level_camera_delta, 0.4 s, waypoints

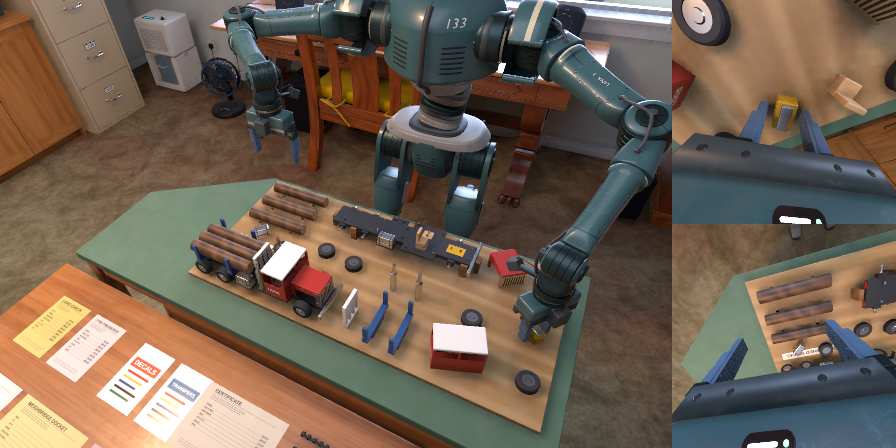R -196 657 960, 0 100 0, 87 0 -49, 110. L 357 813 502, 0 100 0, 93 0 37, 44. Base. Camera 845, -4 69 72, 100 6 0

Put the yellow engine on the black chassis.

R500500500 L500502500500500500469 B500500500
